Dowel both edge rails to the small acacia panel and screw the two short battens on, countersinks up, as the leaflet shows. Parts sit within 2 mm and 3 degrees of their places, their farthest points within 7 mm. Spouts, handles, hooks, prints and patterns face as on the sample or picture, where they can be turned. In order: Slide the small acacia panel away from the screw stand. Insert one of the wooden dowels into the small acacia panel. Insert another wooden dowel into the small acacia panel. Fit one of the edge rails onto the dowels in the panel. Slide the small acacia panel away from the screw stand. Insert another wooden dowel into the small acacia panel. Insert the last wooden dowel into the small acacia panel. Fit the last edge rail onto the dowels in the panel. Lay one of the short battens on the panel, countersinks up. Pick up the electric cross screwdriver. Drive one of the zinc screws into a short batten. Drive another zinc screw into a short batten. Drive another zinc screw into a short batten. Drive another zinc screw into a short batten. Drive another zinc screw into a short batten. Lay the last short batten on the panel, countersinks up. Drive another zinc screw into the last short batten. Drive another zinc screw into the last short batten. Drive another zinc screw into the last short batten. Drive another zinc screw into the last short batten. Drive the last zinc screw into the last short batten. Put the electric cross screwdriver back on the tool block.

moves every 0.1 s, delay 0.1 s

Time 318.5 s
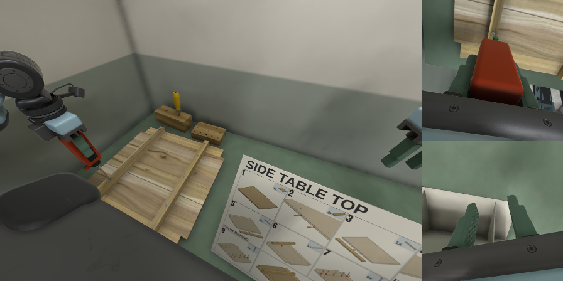C545 R602569300500600500600500490040e625523228 L410583325500600500591501458042e358549272 E525545

hold
hold
hold
hold
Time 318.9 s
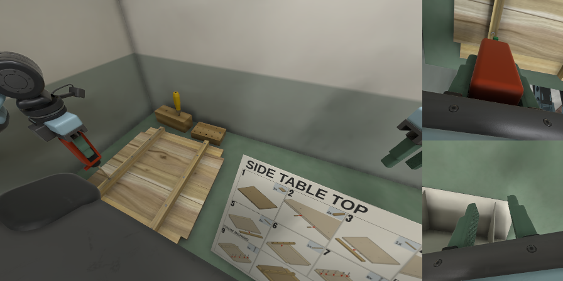C545 R602569300500600500600500490040e625524228 L410583325500600500591500458042e358549272 E525545

hold
hold
L499500500
L501492501
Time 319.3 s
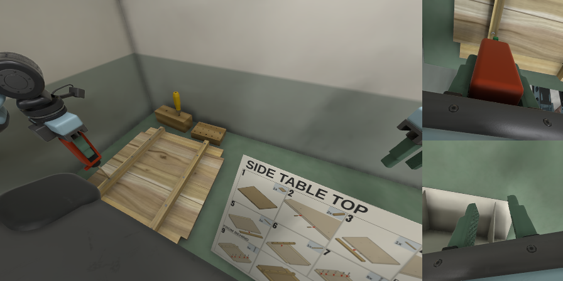C545 R602569300500600500600500490040e625523228 L410583325500600500591500458042e358549272 E525545

L511485503
L523483506
L537494510
L547505515
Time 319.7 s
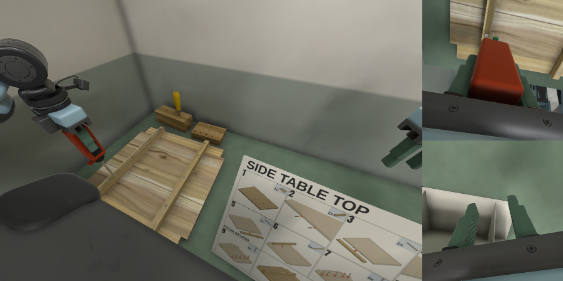C545 R603569300500600500600500490040e625523227 L417578327500600500590500457042e360547277 E525545

L550506521
L549502525
Re499500500 L547497529e533480544
L544493533e535480540
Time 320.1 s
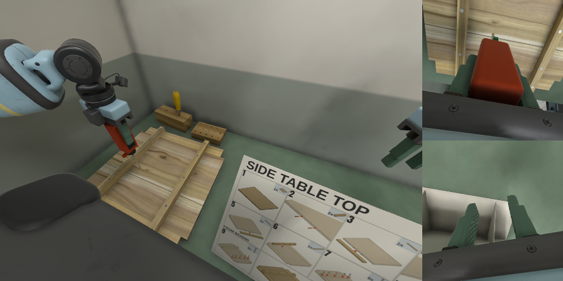C545 R603569300500600500600500490040e625523227 L439581336500600500590500457042e370539296 E525545

L543490535e539480537
L543491535
L543491535
L543491535
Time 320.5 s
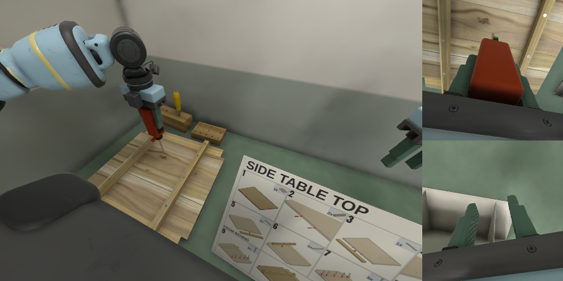C545 R603569300500600500600500490040e625523227 L458578350500600500590500457042e387531313 E525545

L543491535
L544491534e550490521
L545493533e552492518
L546494532e554494514
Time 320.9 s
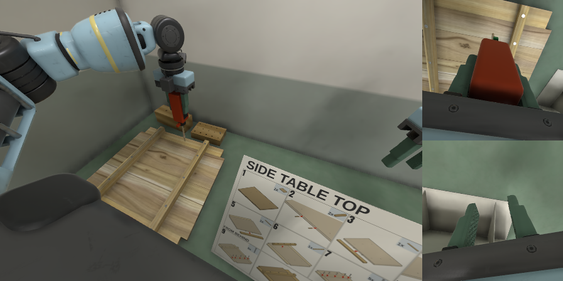C545 R602569300500600500600500490040e625523227 L477574365500600499590500457042e409527323 E525545

L547496531e560496512
L546499530e562499507
L541498526
L535497522
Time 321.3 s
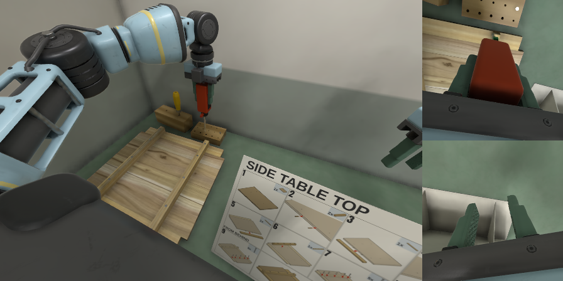C545 R603569300500600500600500490040e625523227 L497573378500600499590500457042e435526329 E525545

L531500519
L525510516
L518516512
L509511506
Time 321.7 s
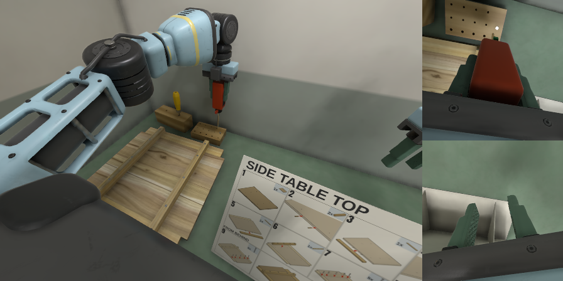C545 R602569300500600500600500490040e625523227 L510577385500600500590500457042e458529327 E525545

L502502502
hold
hold
L501505499
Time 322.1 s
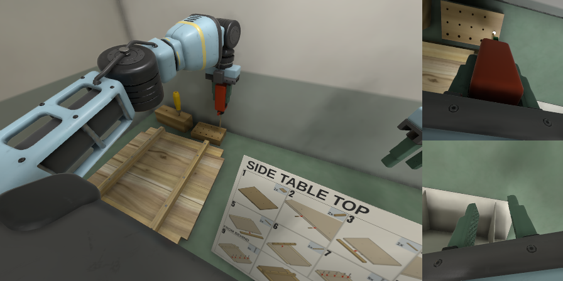C545 R603569300500600500600500490040e625523227 L512578386500600500590500457042e464531325 E525545

L502511497
L501511497500500499500
L500507499
L499506500
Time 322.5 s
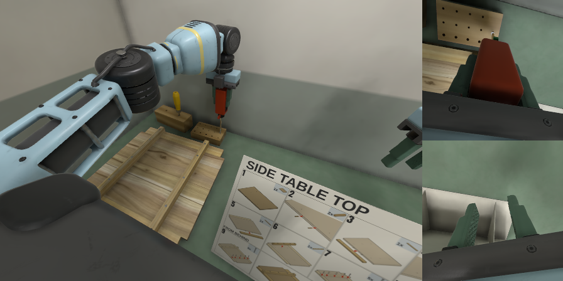C545 R603569300500600500600500490040e625523227 L512582385501600500590500457042e461533326 E525545

L500507499
hold
hold
hold
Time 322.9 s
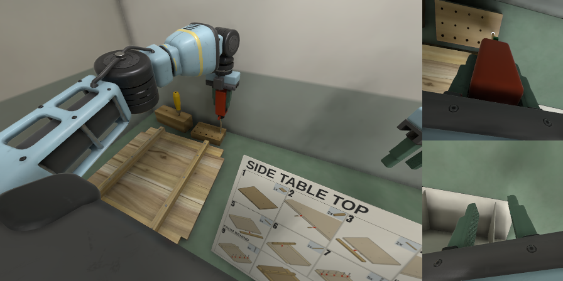C545 R603569300500600500600500490040e625523227 L512583385501600501590499457042e460533327 E525545

hold
hold
hold
L499491501
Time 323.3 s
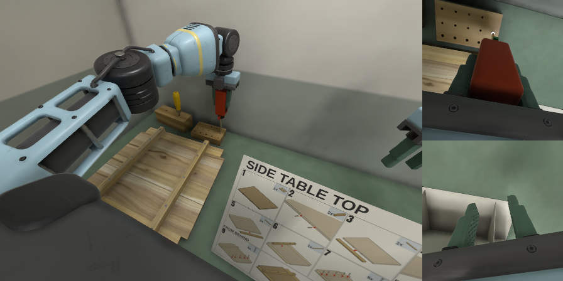C545 R603569300500600500600500490040e625523227 L512583385501600501590499457042e460533327 E525545

L499478500
L500468500
L500470499
L501481499
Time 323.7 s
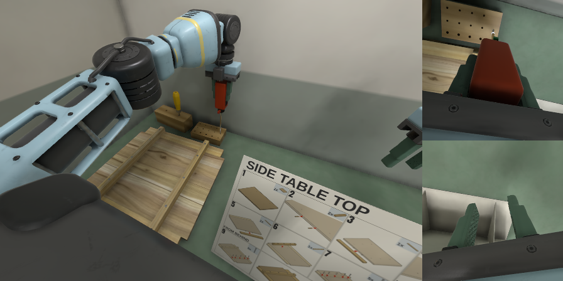C545 R603569300500600500600500490040e625523227 L512574385501600500590499457042e463530326 E525545

hold
hold
hold
E500499
E500491
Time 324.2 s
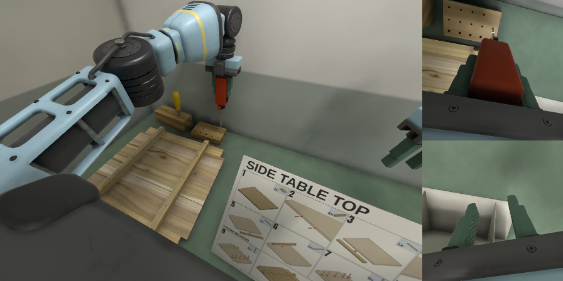C545 R603569300500600500600500490040e625523227 L512571385501600500590499457042e464528325 E525545

E500481
E500478
hold
hold
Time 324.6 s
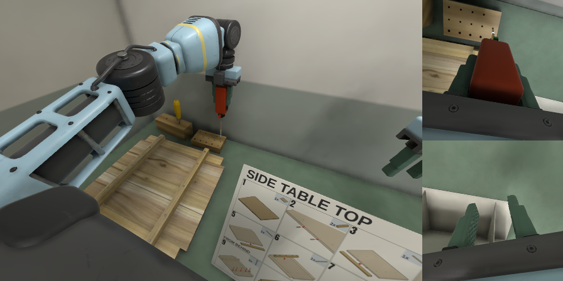C542 R603570300500600500600500490040e625524226 L512573384501600500590499457042e464529324 E525542

hold
hold
hold
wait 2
L489496496e477494506
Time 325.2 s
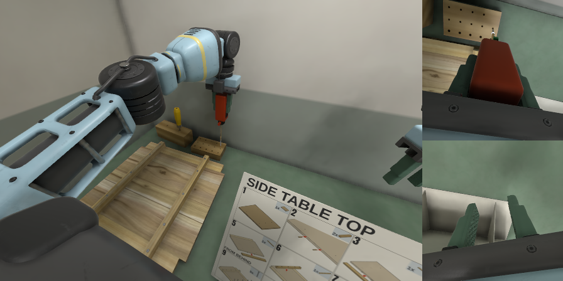C540 R603571299500600500600500490040e625525226 L512573384501600500590499457042e464530324 E525540

L477493491e455490510
Re500504502 L470492488e451490509
L464492484e446491505
L456493479
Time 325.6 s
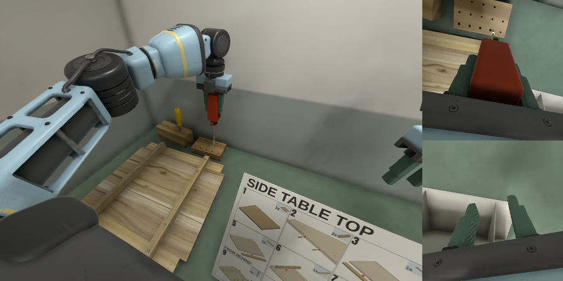C540 R603571299500600500600500490040e625525226 L503571380501600501590500457042e450527327 E525540

L452490476
L450494474
L451497473499500501500
L452499472e447500484
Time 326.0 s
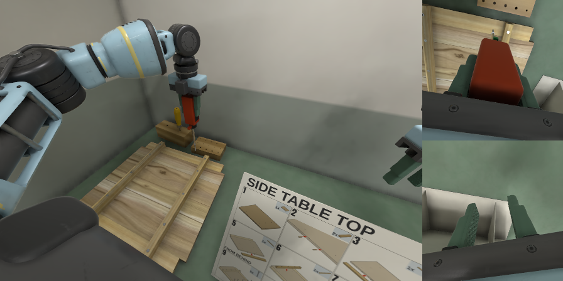C540 R603571299500600500600500490040e625526226 L481569370501600501590500457042e422525326 E525540

L452499472
L452499471
L451499471
L452499472
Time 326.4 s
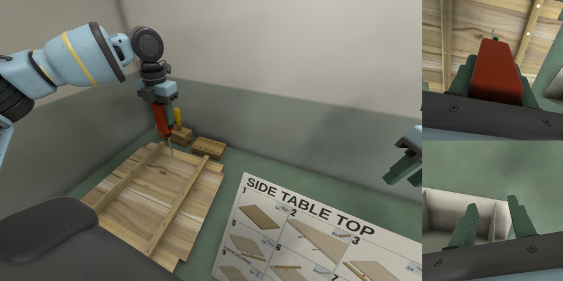C540 R603571299500600500600500490040e625526226 L460569358500600500590500457042e399528318 E525540

L452499472
L452500472
L452500472
L452499472
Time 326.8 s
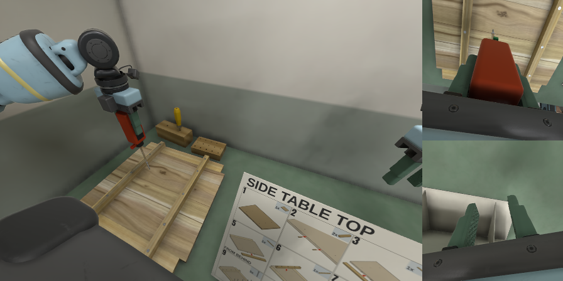C540 R603571299500600500600500490040e625526226 L439570346500600500590500457042e379534305 E525540

L452498471
L454498470
L464498473
L476497477
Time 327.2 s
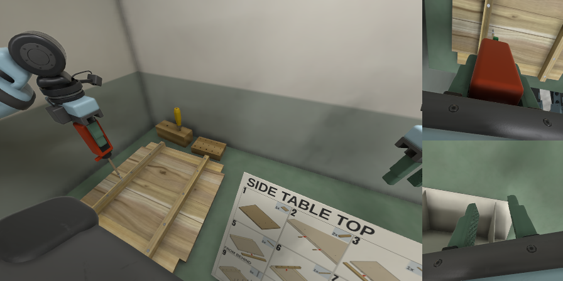C540 R603571299500600500600500490040e625526226 L419569333500600500590500457042e366542288 E525540

L482496480e491512480
L483496480e492510481
L482494474
L479492465
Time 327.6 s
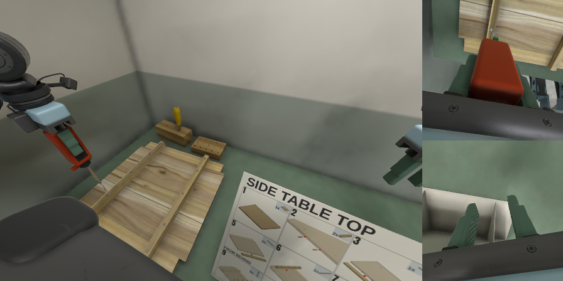C540 R603571299500600500600500490040e625526226 L410568323500600500590500457042e360547277 E525540

L480496463e487492453
L485505471e490490455
L490511482e495491466
L496507492e498494483
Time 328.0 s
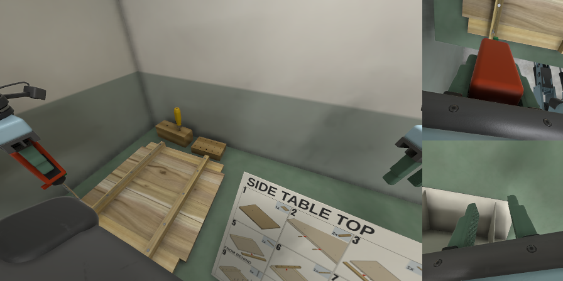C540 R603571299500600500600500490040e625526226 L403569310500600500590500457042e355545259 E525540

hold
L500499500
hold
L500502499
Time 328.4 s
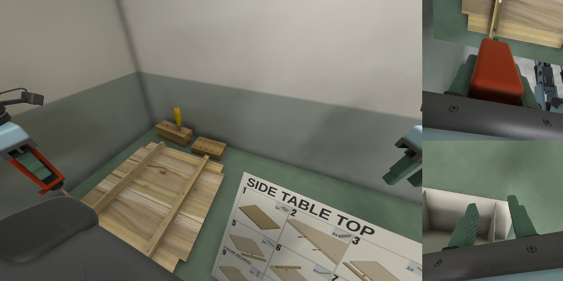C540 R603571299500600500600500490040e625526226 L402570309500600500590500457042e355544255 E525540

L501509496e499496490
L501515495e499490484
L501515496e500487486
L501514499e500488490
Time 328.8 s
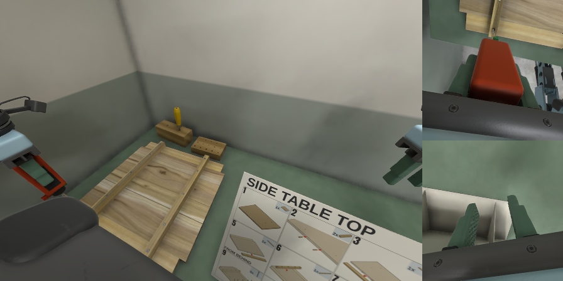C540 R603571299500600500600500490040e625526226 L402575307500600500590500457042e354541251 E525540

L500515500e500494493
L500515500
L500512500
L500509500
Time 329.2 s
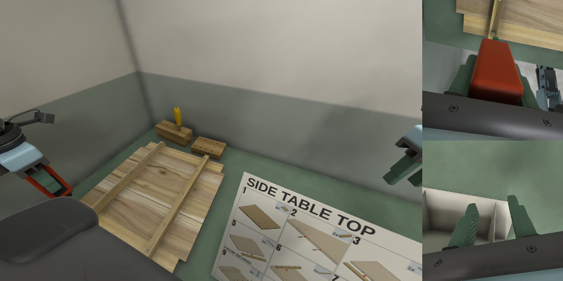C540 R603571299500600500600500490040e625526226 L403582307500600500590500457042e355538247 E525540

L500507499
L500508499
L500508500
hold
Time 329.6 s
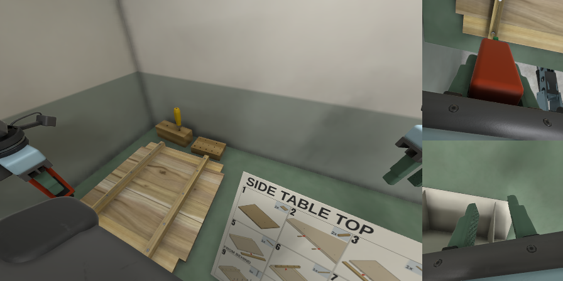C540 R602571299500600500600500490040e625526227 L402583307500600501590500457042e354538247 E525540

L499509500
hold
L500509500
L500509500
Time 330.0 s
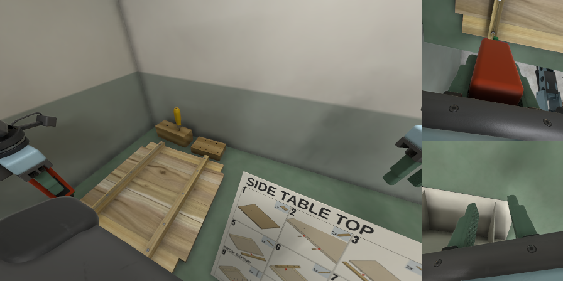C540 R602571299500600500600500490040e625526227 L402583307500600500590500457042e354538247 E525540

L499510500
hold
hold
L500510501
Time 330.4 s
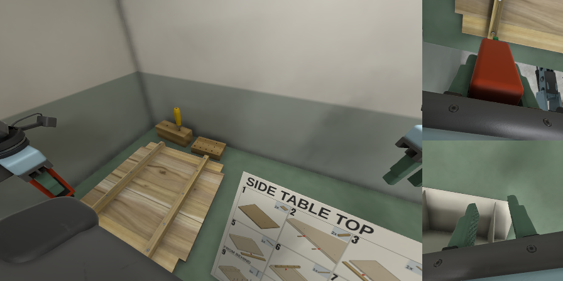C540 R602571299500600500600500490040e625526227 L402584307500600500590500457042e354538247 E525540

hold
hold
L499510500
hold
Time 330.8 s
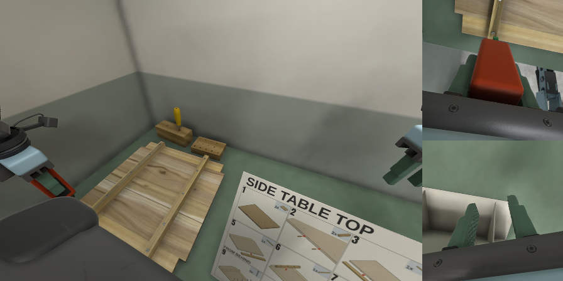C540 R602571299500600500600500490040e625526227 L402584307500600500591500457042e354538247 E525540

L499510500
hold
L500510500
hold
